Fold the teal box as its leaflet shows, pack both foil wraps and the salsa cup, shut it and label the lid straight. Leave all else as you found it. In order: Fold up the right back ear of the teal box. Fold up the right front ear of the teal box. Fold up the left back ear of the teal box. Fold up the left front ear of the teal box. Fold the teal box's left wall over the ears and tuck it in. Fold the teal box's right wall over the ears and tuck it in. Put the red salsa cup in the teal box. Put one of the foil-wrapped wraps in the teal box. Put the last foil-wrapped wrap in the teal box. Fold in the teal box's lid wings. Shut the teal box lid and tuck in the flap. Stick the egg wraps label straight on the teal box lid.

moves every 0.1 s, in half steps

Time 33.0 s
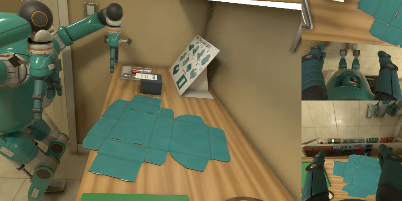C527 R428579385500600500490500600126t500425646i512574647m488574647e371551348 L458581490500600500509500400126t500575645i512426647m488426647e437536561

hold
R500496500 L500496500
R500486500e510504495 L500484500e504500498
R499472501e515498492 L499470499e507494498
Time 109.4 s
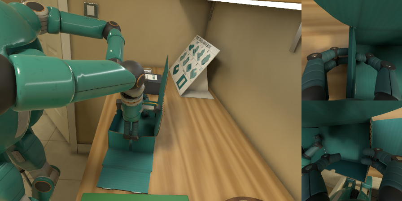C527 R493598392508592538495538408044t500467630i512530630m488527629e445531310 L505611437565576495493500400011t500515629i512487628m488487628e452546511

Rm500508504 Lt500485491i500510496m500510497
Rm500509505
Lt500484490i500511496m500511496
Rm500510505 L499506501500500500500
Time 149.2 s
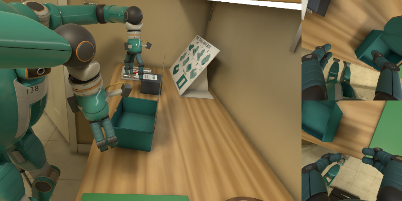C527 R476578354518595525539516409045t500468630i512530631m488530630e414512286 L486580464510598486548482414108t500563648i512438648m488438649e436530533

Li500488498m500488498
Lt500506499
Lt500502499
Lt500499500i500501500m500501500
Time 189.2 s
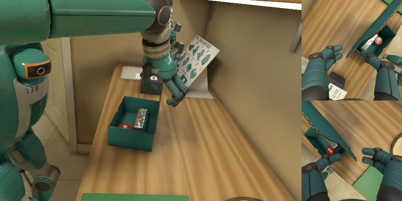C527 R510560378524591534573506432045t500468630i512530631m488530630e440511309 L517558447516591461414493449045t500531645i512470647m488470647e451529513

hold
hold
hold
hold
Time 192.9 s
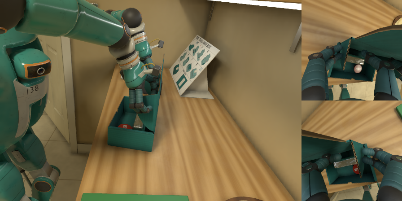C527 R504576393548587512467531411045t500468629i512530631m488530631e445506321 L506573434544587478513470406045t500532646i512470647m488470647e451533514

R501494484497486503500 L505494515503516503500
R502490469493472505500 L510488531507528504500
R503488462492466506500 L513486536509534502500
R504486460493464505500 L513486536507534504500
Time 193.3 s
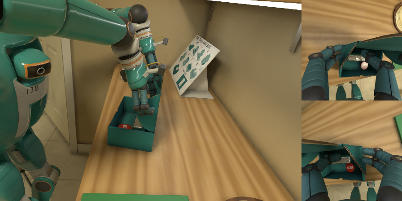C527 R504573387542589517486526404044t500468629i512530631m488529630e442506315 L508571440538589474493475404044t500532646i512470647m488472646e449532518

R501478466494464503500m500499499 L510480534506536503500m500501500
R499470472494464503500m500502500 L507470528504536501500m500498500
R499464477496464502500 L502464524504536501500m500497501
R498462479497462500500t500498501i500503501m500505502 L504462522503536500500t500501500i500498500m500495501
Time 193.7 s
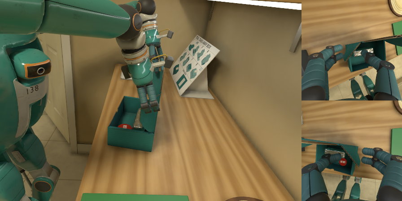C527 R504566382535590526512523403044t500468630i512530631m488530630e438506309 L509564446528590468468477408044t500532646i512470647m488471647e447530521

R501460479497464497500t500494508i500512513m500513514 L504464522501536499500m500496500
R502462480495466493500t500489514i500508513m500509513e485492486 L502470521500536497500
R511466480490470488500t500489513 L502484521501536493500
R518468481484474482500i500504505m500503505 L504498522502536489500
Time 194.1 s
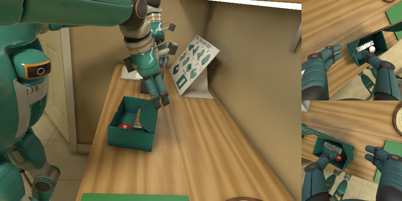C527 R505558377534589529537516408065t500457643i512539644m488540643e434505306 L510559450522589461443480420047t500532646i512468647m488468646e446529522

R520468481484474479500t500495503i500503502 L504502522501534487500
R520468478484474479500t500499500 L504502522501534487500
R520468478481476480500t500501499m500501500 L504504522501534487500
R520468481479476481500 L504502522501534487500
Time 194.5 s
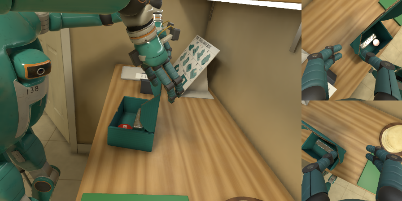C527 R510551372543587525555497416070t500455644i512542645m488543645e433503305 L511559455520587456423487438048t500532646i512468647m488468646e444531525

R521470484479476481500 L504504522501534487500
R524472486479476481500 L504504520502534486500t500498500i500503500m500503500
R528474502479476481500 L504506517501534484500t500494498i500504499m500504499
R533474517477478481500 L503508514499534486500t500498500i500503500m500503500
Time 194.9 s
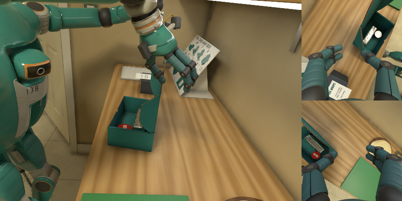C527 R516545371551584520567476430070t500456644i512542645m488543645e433502306 L511560459518586452409496460042t500529645i512470646m488470646e442533527

R537476528477478481500 L503514508499534486500t500492498i500505499m500505499
R538476530475480483500 L503520500501532487500t500501501i500500501m500500501
R538478530475480483500 L503522494501532487500
R538476530474480481500e519482542 L503520494501534484500t500504501
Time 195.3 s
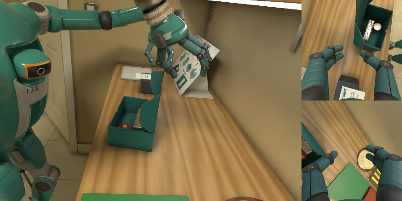C527 R524540378560579514572455448070t500456644i512542645m488543645e438499314 L512564459514584448402506484041t500529646i512471647m488471647e442536527

R535478533472480483500 L501520496499534483500
R527480541474480484500 L501520496498534485500
R511494562473480486500 L503524497499532486500
R493502581473480486500 L503522497498532485500
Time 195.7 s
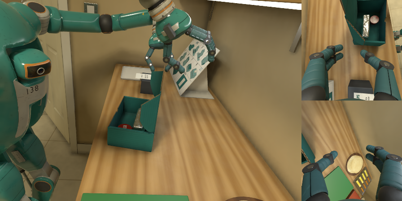C527 R529537389567574507572437471070t500456644i512542645m488543645e443496324 L512569458510582444402518509042t500530646i512471647m488471647e443540526

R482506590474480487500 L501520496499532483500
R476510584478482488500 L503520497498530485500
R464510562487490493500 L501512499498520490500
R451510539496496496500
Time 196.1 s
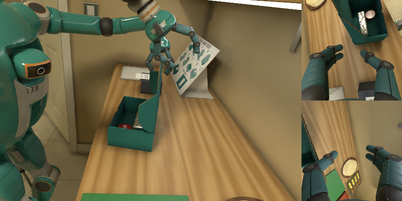C527 R522539404572570505570429487069t500457644i512542645m488543645e445494335 L512572458507581441407527526042t500530646i512471647m488471647e444544525

R446508529
R444510525t500499500e492482506
R443514521501500499500
R440518512500502497500
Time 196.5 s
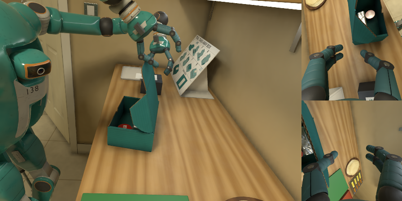C527 R510541409573568505568428487069t500457644i512542645m488543645e444490336 L512572457507581441407527526042t500530646i512471647m488471647e444544525

R441522508500502497500
R441524508500500497500
R441526505500500497500t500498500
R446526502
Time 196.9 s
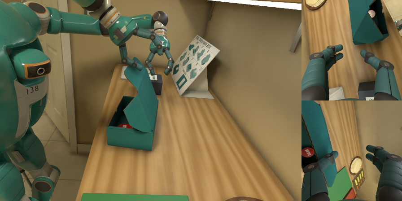C527 R497546410575566505566426487068t500458644i512542645m488543645e443489335 L512572457507581441407527526042t500530646i512471647m488471647e444544525

R467520500
Rt500497500
Rt500496500
hold
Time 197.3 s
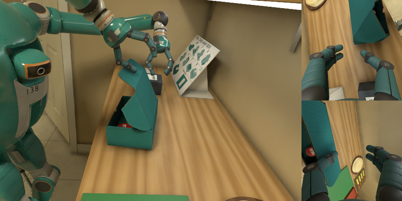C527 R494547410575566505566426486069t500457644i512542645m488543645e443489336 L512572457507581441407527526042t500530646i512471647m488471647e444544525

hold
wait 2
L500498500
hold
hold
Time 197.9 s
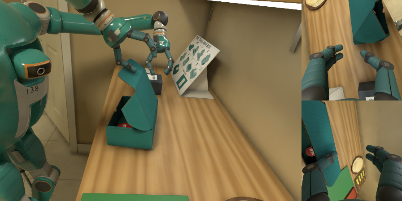C527 R494547410574567504566427486070t500456644i512542645m488543645e443489336 L512572457507581441407527526042t500530646i512471647m488471647e444544525

Rt500498499
hold
R500508497t500505493i500495493m500495493
R499514499500498503500
R496520499500498506500t500505493i500496493m500495493
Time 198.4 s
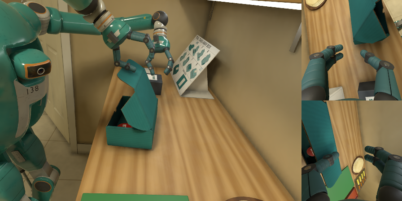C527 R493549410573568505568428486059t500462638i512537639m488538639e443490335 L512572457507581441407527526042t500530646i512471647m488471647e444543525

R494522500500500506500t500503497i500500501m500499500
R494522500500500506500t500507500i500494500m500494500
R496522502500498506500t500515498i500487498m500487498
R497522500499498507500
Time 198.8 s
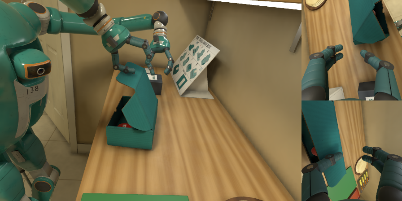C527 R492553410570571506571431487039t500474635i512530638m488530638e444491335 L512572457507581441407527526042t500530646i512471647m488471647e444544525

R497522500499500507500t500513495i500487495m500487495
R500522500500500508500t500507496i500491496m500491496
R503522500500498511500t500504496i500494496m500494496
R504520501502498513500t500496500i500496496m500496496
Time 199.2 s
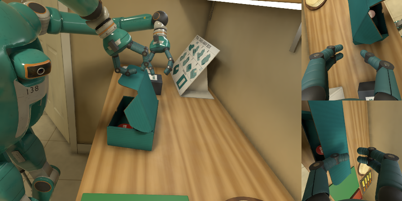C527 R492557410564576506576437487016t500486629i512519633m488519633e445493335 L512572457507581441407527526042t500530646i512471647m488471647e444543525

R503522500502500513500t500488500i500504497m500504497
R503522500501500514500t500479500i500511498m500511498e504506501
R503524503501498514500t500478500
R504524501501498514500t500488501i500502500m500502500
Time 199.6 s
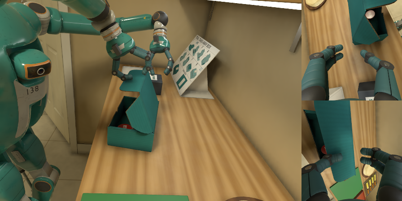C527 R492561411556583508583445487042t500468629i512528631m488528630e446495335 L512572457507581441407527526042t500530646i512471647m488471647e444544525

R506520500502498515500t500495501
R506518500502500515500t500501501
R506518497502500515500t500501502
R507518498501498517500t500502502
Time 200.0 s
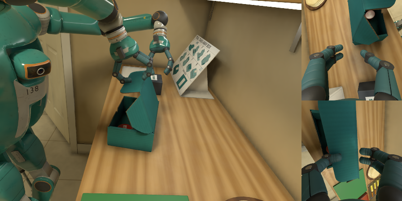C527 R492564411545589509589456487038t500470628i512524631m488524631e448498335 L512572457507581441407527526042t500530646i512471647m488471647e444544525

R507518498501498517500t500503502
R507518498501500517500t500503502
R507518498504500517500t500503502
R507516498502500513500t500500501i500499500m500499500
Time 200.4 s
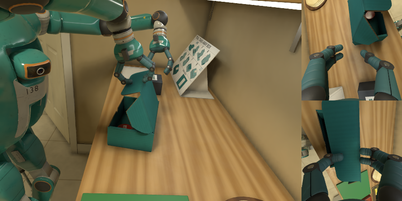C527 R492566411534593511594467487034t500473630i512524631m488524629e449501335 L512571457507581441407527526042t500530646i512471647m488471647e444543525

Rt500504498i500496498m500496500
R507516498500500503500t500507496i500493497m500494499
Rt500509497i500493497m500493500
Rt500506499
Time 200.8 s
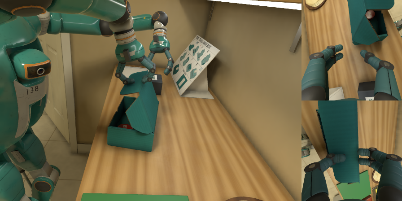C527 R493567411533594510594468487023t500479626i512519629m488520627e449501335 L512572457507581441407527526042t500530646i512471647m488471647e444544525

Rt500503501
Rt500500502i500498500m500497502
hold
R503508497500500500500t500498502i500499501m500498503
R501500499500500494500t500496502i500504501m500502503
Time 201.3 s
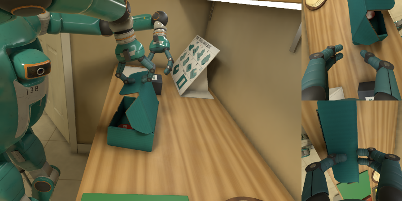C527 R492567411533594510594468488020t500481627i512517629m488519628e449501335 L512572457507581441407527526042t500530646i512471647m488471647e444544525

R501496499500500492500t500490503i500510502m500508503
R504496498501500493500t500488504i500513502m500512502
R506498500t500487504
R508502500501500501500t500488503i500506500
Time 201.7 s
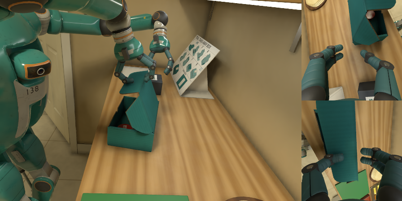C527 R493565411538592510592464487038t500473628i512528631m488529631e449500335 L512571457507581441407527526042t500530646i512471647m488471647e444544525

R508506500500500506500t500491503i500502500m500501500
R508510500500500508500t500493503
R508512500502498510500t500495502
R510514498502498513500
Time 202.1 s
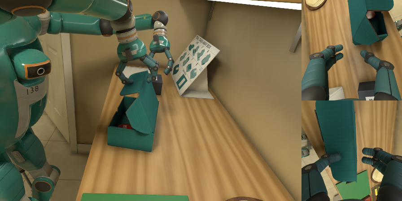C527 R494566411532594511594469488046t500467629i512530631m488530631e449502335 L512572457507581441407527526042t500530646i512471647m488471647e444544525

R511514500502500515500
R511516500501500514500
R510516498502498510500t500504501i500495500m500495500
R510516498t500505501
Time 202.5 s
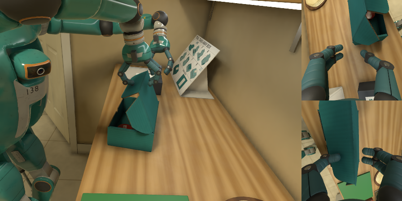C527 R495568411522597512597479488046t500467629i512530631m488529631e451505336 L512572457507581441407527526042t500530646i512471647m488471647e444544525

R510516498i500495500m500495500
R510514498t500505501i500496500m500496500
R511514497i500497500
R513514498t500500501i500499500m500499500
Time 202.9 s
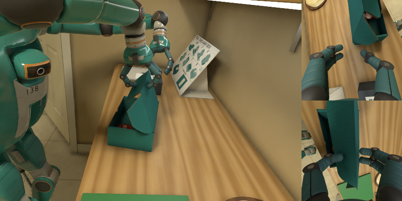C527 R496570411522597512597479489033t500473628i512524631m488524631e452506336 L512572457507581441407527526042t500530646i512471647m488471647e444544525

R510512498t500499500i500499499m500499499
R507508498t500499500i500499499
hold
hold
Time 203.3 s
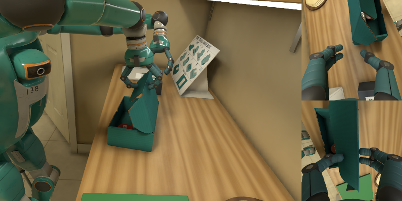C527 R497571411522597512597479489033t500473627i512523630m488523630e452507337 L512572457507581441407527526042t500530646i512471647m488471647e444544525

R507508498499502499500
R507510498498502496500
R507512498e499496501
R510512498501500496500
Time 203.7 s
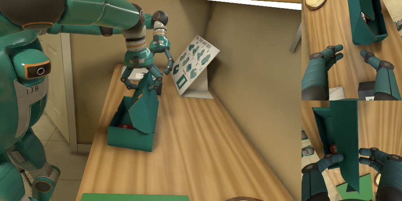C527 R497572411524596511597477488033t500473627i512523630m488523630e452506337 L512571457507581441407527526042t500530646i512471647m488471647e444544525

R510510498
R511510497500500500500
R513510498500500503500
R513510498500500503500
